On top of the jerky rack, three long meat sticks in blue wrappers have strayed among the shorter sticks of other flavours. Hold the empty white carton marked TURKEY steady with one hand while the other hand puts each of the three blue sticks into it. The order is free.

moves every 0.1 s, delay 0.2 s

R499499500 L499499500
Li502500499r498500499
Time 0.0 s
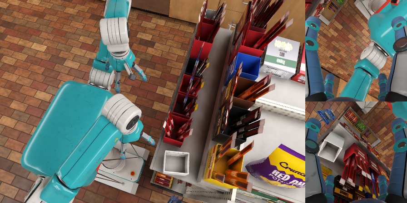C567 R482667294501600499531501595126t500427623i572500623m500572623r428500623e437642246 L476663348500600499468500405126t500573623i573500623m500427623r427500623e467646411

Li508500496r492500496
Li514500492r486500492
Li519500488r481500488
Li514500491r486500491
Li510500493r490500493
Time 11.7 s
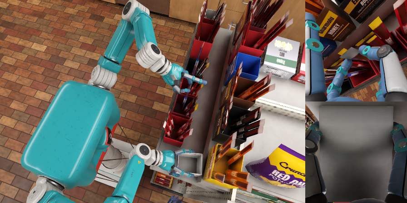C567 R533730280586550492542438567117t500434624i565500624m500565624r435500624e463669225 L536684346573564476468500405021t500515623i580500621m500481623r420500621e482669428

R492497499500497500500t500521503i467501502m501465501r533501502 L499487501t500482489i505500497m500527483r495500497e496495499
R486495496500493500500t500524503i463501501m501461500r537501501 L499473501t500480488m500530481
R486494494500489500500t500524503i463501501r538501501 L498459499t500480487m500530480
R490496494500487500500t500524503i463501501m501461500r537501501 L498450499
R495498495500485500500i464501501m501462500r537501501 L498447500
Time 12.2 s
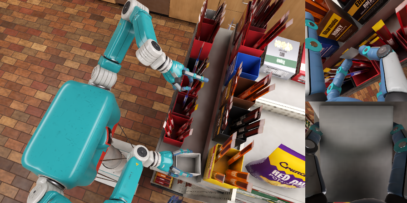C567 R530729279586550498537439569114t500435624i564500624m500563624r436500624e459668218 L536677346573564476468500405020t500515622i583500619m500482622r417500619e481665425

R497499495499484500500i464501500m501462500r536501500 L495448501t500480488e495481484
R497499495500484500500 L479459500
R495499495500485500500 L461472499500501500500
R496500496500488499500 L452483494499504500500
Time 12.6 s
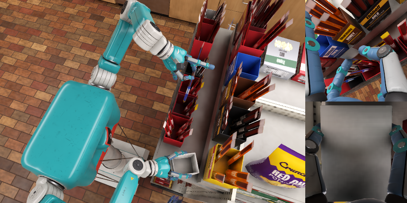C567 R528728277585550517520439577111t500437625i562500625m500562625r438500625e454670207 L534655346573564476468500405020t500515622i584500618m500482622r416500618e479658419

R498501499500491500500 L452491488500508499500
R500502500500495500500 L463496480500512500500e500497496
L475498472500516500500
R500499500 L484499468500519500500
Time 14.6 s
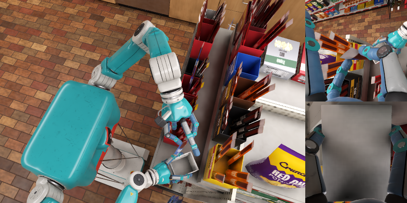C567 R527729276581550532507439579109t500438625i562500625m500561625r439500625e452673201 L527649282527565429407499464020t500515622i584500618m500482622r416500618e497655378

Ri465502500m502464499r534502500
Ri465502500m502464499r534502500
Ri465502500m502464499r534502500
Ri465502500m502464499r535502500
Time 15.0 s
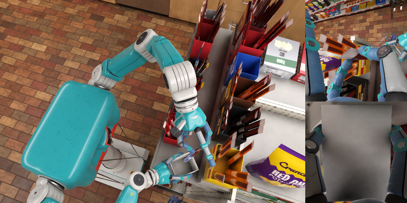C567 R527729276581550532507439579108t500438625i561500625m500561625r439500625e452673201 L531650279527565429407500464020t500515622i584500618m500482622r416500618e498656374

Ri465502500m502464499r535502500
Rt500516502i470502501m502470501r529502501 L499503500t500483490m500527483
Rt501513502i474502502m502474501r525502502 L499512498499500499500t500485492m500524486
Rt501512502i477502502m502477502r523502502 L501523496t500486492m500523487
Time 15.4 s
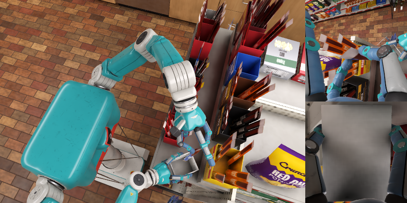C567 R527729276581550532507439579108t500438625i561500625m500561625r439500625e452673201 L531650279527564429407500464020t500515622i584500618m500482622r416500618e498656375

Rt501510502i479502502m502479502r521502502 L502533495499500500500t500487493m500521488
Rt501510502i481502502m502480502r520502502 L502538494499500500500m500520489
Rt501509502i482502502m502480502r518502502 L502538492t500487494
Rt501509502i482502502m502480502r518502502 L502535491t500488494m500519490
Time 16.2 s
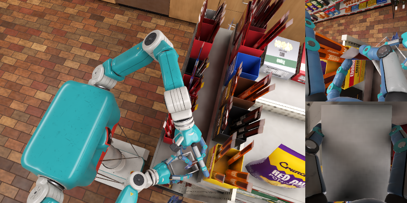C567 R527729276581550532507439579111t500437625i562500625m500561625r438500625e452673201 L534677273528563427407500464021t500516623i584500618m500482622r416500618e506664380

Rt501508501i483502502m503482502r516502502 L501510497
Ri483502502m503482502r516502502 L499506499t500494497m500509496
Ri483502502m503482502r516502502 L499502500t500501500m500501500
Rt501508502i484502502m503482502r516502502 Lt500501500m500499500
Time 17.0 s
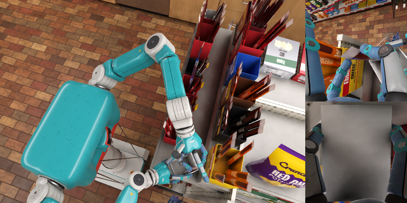C567 R527729276581550532507439579111t500437625i562500625m500561625r438500625e452673201 L535684270528563427407500464026t500519623i584500618m500479623r416500618e507666379

Rt501508502i484502502m503482502r516502502 Li509500493
Ri484502502m503482502r516502502 Lr496500497
Ri484502502m503482502r516502502 Lr497500497
Rt501508501i484502502m503482502r516502502 Lr497500497
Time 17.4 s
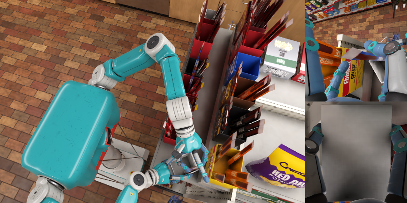C567 R527729276581550532507439579111t500437625i562500625m500561625r438500625e452673201 L535684271528563427407500464042t500528623i588500615m500472623r411500614e507666379

Rt501508501i483502502m503482502r516502502 Lr496500497
Rt501508501i483502502m503482502r516502502 Li503500497
Rt501508502i483502502m503482502r516502502 Li503500497
Rt501508502i483502502m503482502r516502502 Lr497500497
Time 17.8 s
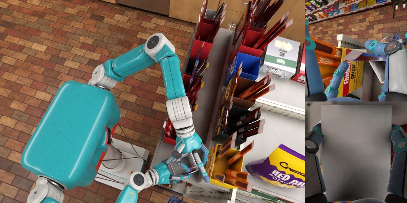C567 R527729276581550532507439579110t500437625i562500625m500561625r438500625e452673201 L535684271528563427407500464043t500528623i591500613m500472623r409500613e507666379

Rt501508502i483502502m503482502r516502502 L497494505i503500498r497500497
Rt501508502i483502502m503482502r516502502 L494487512r497500497
Rt501508502i483502503m503482502r516502503 L490480521500498500500i503500497r498500498
Rt501508502i483502503m503482502r516502503 L485474530500495500500i504500496
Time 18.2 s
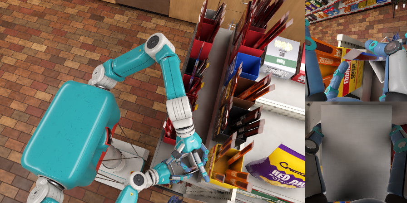C567 R527729276581550532507439579111t500437625i562500625m500561625r438500625e452673201 L535683272528563427407500464043t500528623i592500612m500472623r408500612e506665381

Rt501508501i483502502m503482502r516502502 L481474532500490500500i503500497r498500498
Rt501508501i483502502m503482502r516502502 L479482528500486500500r498500498
Rt501508502i483502502m503482502r516502502 L479489523500483500500
Rt501508502i483502502m503482502r516502502 L481493520501482500500
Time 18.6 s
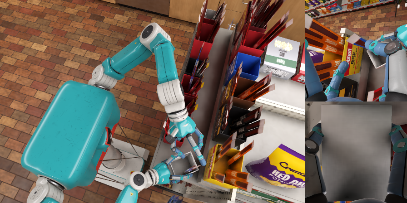C567 R527729276581550532507439579111t500437625i562500625m500561625r438500625e452673201 L528673284535563431411500454043t500528623i595500609m500472623r409500613e499659391

Rt501508502i483502502m503482502r516502502 L482493519501482500500e478482507
Rt501508502i483502502m503482502r516502502 L482493519500482500500r496500497e478483506
Rt501508502i483502502m503482502r516502502 L482493520500482500500e479486504
Rt501508502i483502502m503482502r516502502 L482494521500482500500e481488503
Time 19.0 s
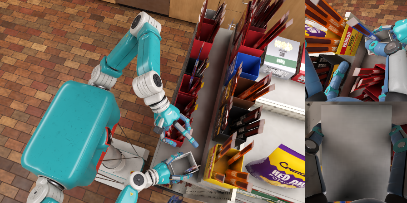C567 R527729276581550532507439579111t500437625i562500625m500561625r438500625e452673201 L521670293553563443427500432043t500528623i596500608m500472623r410500614e490652395

Rt501508501i483502502m503482502r516502502 L483495523501483501500r497500497e482489504
Rt501508501i483502502m503482502r516502502 L485495527501482501500r497500497
Rt501508501i483502502m503482502r516502502 L489496534501483500500r497500497
Rt501508502i483502502m503482502r516502502 L493498541500484500500r498500498
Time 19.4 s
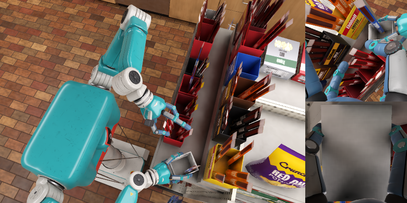C567 R527729276581550532507439579111t500437625i562500625m500561625r438500625e452673201 L514668304565564459448500415043t500528623i596500608m500472623r407500611e481647397

Rt501507502i483502502m504482502r516502502 L500500546500488500500e499511527
Rt501507502i483502502m504482502r516502502 L509502548501493501500
Rt501508502i483502502m504482502r516502502 L515504548501496501500r498500498
Rt501508502i483502502m504482502r516502502 L517505547r498500498
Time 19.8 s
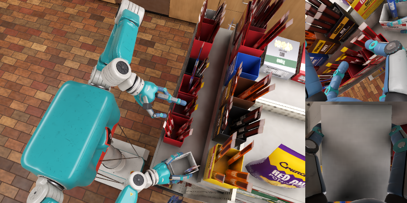C567 R526729276581550532507439579111t500437625i562500625m500561625r438500625e452673201 L513668322573564474466500406043t500528623i596500608m500472623r408500612e480651409

Rt501508501i483502502m504482502r516501502 L517506546r498500498
Rt501508501i483502502m504482502r516501502 L517506547
Rt501508501i483502502m504482502r516501502 L517505547
Rt501508502i483502502m504482502r516501502 L517505546500500500500r496500497
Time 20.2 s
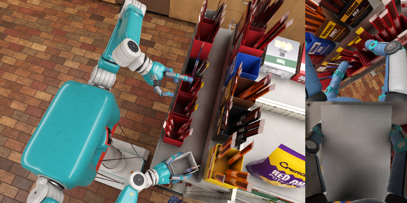C567 R526729276581550532507439579111t500437625i562500625m500561625r438500625e452673201 L519670341573564476468500405043t500528623i596500608m500472623r410500613e479660422

Rt501507502i483502502m504482502r516501502 L517505546
Rt501507502i483502502m504482502r516501502 L517505545
Rt501508502i483502502m504482502r516501502 L515504540r497500497
Rt501508502i483502502m504482502r516501502 L511503530r497500497
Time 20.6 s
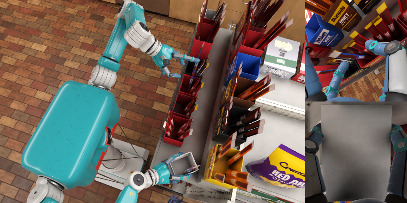C567 R527729276581550532507439579111t500437625i562500625m500561625r438500625e452673201 L528673364573564475468500405043t500528623i596500608m500472623r407500612e473678439

Rt501508502i483502502m504482502r515501502 L507502518r497500497
Rt501508501i483502502m504482502r515501502 L502500507
Rt501508501i483502502m504482502r515501502
Rt501508501i483502502m504482502r516501502
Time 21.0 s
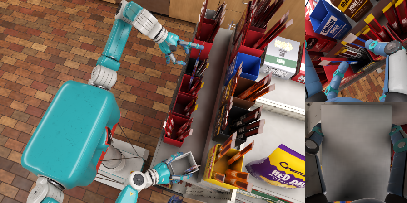C567 R526729276581550532507439579111t500437625i562500625m500561625r438500625e452673201 L533675375573564475468500405043t500528623i596500608m500472623r407500611e470683442

Rt501508502i483502502m504482502r516501502
Rt501507502i483502502m504482502r516501502 L504502499
Rt501507502i483502502m504482502r516501502 L511507496
Rt501508502i483501502m504482502r515501502 L517512494
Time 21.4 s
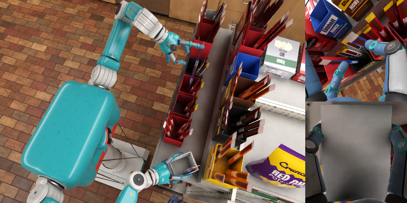C567 R526729276581550532507439579111t500437625i562500625m500561625r438500625e452673201 L534676375573564476468500405043t500528623i596500608m500472623r407500611e470683442

Rt501508502i483501502m504482502r515501502 L519515494
Rt501508501i483501502m504482502r515501502 L517514494
Rt501508501i483501502m504482502r515501502 L514511495
Rt501508501i483501502m504482502r515501502 L509507497
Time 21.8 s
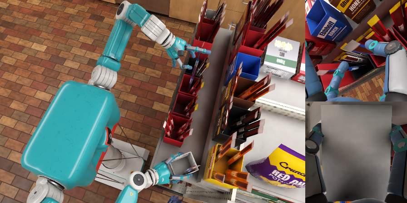C567 R527729276581550532507439579111t500437625i562500625m500561625r438500625e452673201 L542682372573564476468500405043t500528623i596500608m500472623r407500611e472683441

Rt501507502i483501502m504482502r516501502 L503502499
Rt501507502i483501502m504482502r516501502 L500500500
Rt501508502i483501502m504482502r516501502
Rt501508502i483501502m504482502r515501502 Lt500495500m500505500r497500497
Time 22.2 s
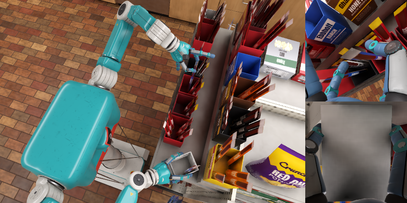C567 R526729276581550532507439579111t500437625i562500625m500561625r438500625e452673201 L544684371573564476468500405043t500528623i596500608m500472623r407500611e473683441

Rt501508502i483501502m504482502r515501502
Rt501508501i483501502m504482502r515501502 Lt500494500m500505500
Rt501508501i483501502m504482502r515501502 Lt500495500m500505500
Rt501508501i483501502m504482502r515501502 Lt500495500m500505500
Rt501507502i482501502m504482502r516501502 Lt500495500m500505500
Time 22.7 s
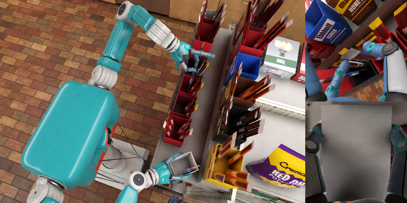C567 R527729276581550532507439579111t500437625i562500625m500561625r438500625e452673201 L544684371573564476468500405032t500522623i596500608m500477623r407500611e473683441

Rt501507502i482501502m504482502r516501502 Lt500495500m500505500
Rt501508502i483501502m504482502r515501502 Lm500503500
Rt501508502i483501502m504482502r515501502 Lt500492496i498500502m500512494r498500498
Rt501508502i483501502m504482502r515501502 Lt500484491i496500503m500524486r501500500
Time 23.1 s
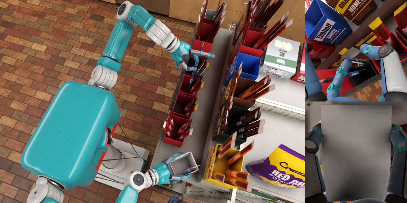C567 R527729276581550532507439579111t500437625i562500625m500561625r438500625e452673201 L544684371573564476468500405024t500517624i596500608m500480624r407500612e473683441

Rt501508501i483501502m504482502r515501502 Lt500479486i495500504m500531478r503500502
Rt501508501i483501502m504482502r515501502 Li495500504m500530480r504500503
Rt501508501i482501502m504482502r515501502 Lt500479487i495500504m500530480r503500502
Rt501507502i482501502m504482502r515501502 L499498500i495500504
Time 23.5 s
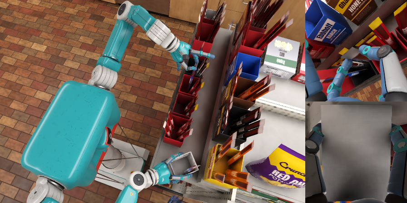C567 R527729276581550532507439579111t500437625i562500625m500561625r438500625e452673201 L544684372573564476468500405020t500515623i592500612m500482622r412500615e473683441

Rt501507502i482501502m504482502r515501502 Li494500504r501500500
Rt501508502i482501502m504482502r515501502 Li494500504r499500499
Rt501508502i483501502m504482502r515501502 Li494500503
Rt501508502i483501502m504482502r515501502 Li494500503
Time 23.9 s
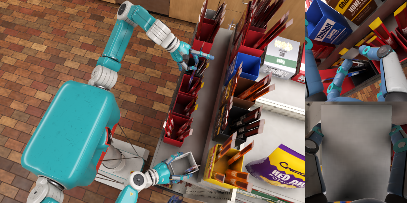C567 R527729276581550532507439579111t500437625i562500625m500561625r438500625e452673201 L544684371573564476468500405020t500515622i586500616m500482622r418500619e473682441

Rt501508501i482501502m504482502r515501502 Li494500503
Rt501508501i482501502m504482502r515501502
Rt501508501i482501502m504482502r515501502 Li496500502
Rt501507502i482501502m504482502r515501502 L499492500
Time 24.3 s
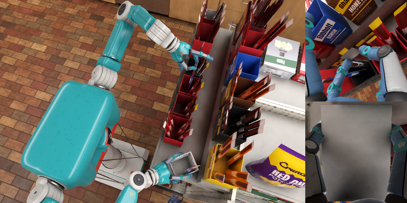C567 R527729276581550532507439579111t500437625i562500625m500561625r438500625e452673201 L544684371573564476468500405020t500515622i579500620m500482622r419500620e473682441

Rt501507502i482501502m505482502r515501502 L499481500
Rt501508502i482501502m505482502r515501502 L499468500500500501500e503485491
Rt501508502i483501502m505482502r515501502 L499456500
Rt501508502i482501502m505482502r515501502 L498448500
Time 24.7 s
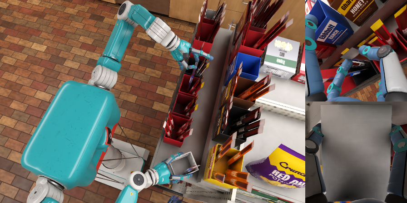C567 R527729276581550532507439579111t500437625i562500625m500561625r438500625e452673201 L545679371573564476468500405020t500515622i576500621m500482622r419500620e474679439

Rt501508501i482501502m505482502r515501502 L498448500
Rt501508501i482501502m505482502r515501502 L489454501
Rt501508501i482501502m505482502r515501502 L473464500
Rt501507502i482501502m505482502r515501502 L460476498500501500500
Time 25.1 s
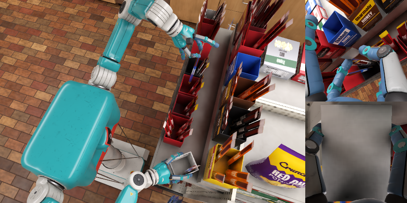C567 R527729276581550532507439579111t500437625i562500625m500561625r438500625e452673201 L544657371572565476468500405020t500515622i576500621m500482622r419500620e477669431

Rt501507502i482501502m505482502r515501502 L452486494500503500500
Rt501508502i482501502m505482502r515501502 L455493484500506499500e490495502
Rt501508502i482501502m505482502r515501502 L464497470500511500500e494491497
Rt501508502i482501502m505482502r515501502 L473498459500515500500
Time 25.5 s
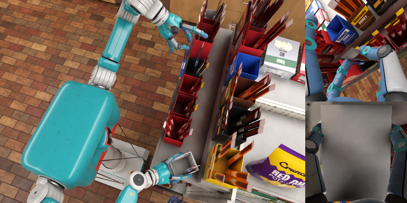C567 R527729276581550532507439579111t500437625i562500625m500561625r438500625e452673201 L526648369572565473465500406020t500515622i576500621m500482622r419500620e473666431

Rt501508501i482501502m505482502r515501502 L480498454500517500500
Rt501508501i482501502m505482502r515501502 L483499452500518500500
Rt501508501i482501502m505482502r515501502 L483499452500518500500
Rt501507502i482501502m505482502r515501502 L484499452500518500500e506487482
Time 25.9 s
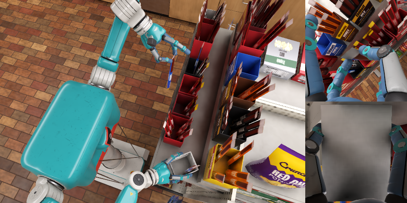C567 R526729276581550532507439579111t500437625i562500625m500561625r438500625e452673201 L516648353565564460448500415020t500515622i576500621m500482622r419500620e474663428

Rt501507502i482501502m505482502r515501502 L484498452500518500500
Rt501508502i482501502m505482502r515501502 L483498452500518500500
Rt501508502i482501502m505482502r515501502 L484499452499519500500
Rt501508501i482501502m505482502r515501502 L486499452499518500500e511490474
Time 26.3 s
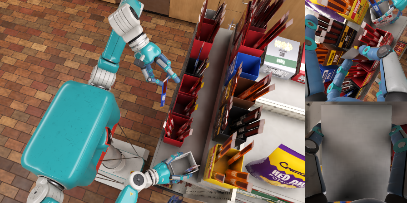C567 R526729276581550532507439579111t500437625i562500625m500561625r438500625e452673201 L507648328550565443424501435020t500515622i576500621m500482622r419500620e479656416

Rt501508501i482501502m505482502r515501502 L490499451500517500500e512490470
Rt501508501i482501502m505482502r515501502 L500498452500515500500e515492466
Rt501507502i482501502m505482502r515501502 L516499455499510500500e517496465
Rt501507502i482501502m505482502r515501502 L529500461499506500500e517499465
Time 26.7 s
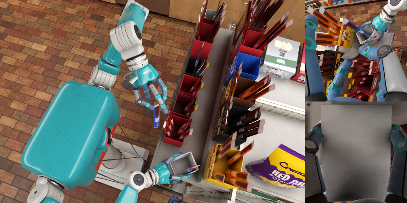C567 R526729276581550532507439579110t500437625i562500625m500561625r438500625e452673201 L502648306533565432410501457020t500515622i576500622m500482622r419500620e485651403

Rt501507502i482501502m505482502r515501502 L537500467
Rt501508502i482501502m505482502r515501502 L540500471
Rt501508502i482501502m505482502r515501502 L541500471
Rt501508501i482501502m505482502 L536499475
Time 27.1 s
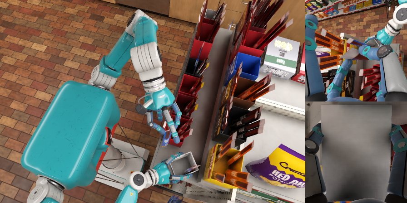C567 R527729276581550532507439579111t500437625i562500625m500561625r438500625e452673201 L516649290527565429407500464020t500515622i576500622m500482622r419500620e492652387

Rt501508501i482501502m505482502 L527499481
Rt501508501i482501502m505482502 L516499489
Rt501507502i482501502m505482502 L505499496
Rt501507502i482501502m505482502
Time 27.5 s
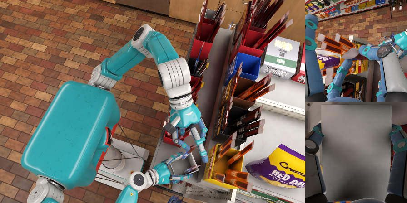C567 R527729276581550532507439579110t500437625i562500625m500561625r438500625e452673201 L530649279527565429407500464020t500515622i576500622m500482622r419500620e496654375

Rt501508502i482501502m505482502
Rt501508502i482501502m505482502 L499498501
Rt501508501i482501502m505482502 L499505500
Rt501508501i482501502m505482502 L499517499
